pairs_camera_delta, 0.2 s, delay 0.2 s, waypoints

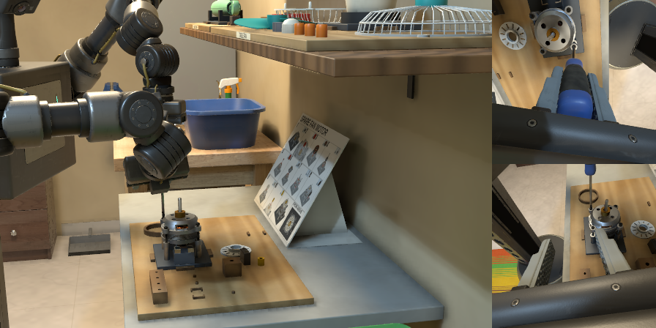R -184 32 1294, -22 27 94, 95 -15 27, 52. L -191 -22 1497, 1 98 21, -98 -3 17, 29. Base. Camera 558, -1 -97 -22

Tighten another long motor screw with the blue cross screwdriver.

R: position x=+0 y=+0 z=+0 rotation rx=-0.2 ry=-0.2 rz=+0.2 | L: position x=+1 y=+5 z=+1 rotation rx=+0.2 ry=+28.4 rz=+6.0 grip=-28 | base forward=+0 left=+0 turn_left=+0.0
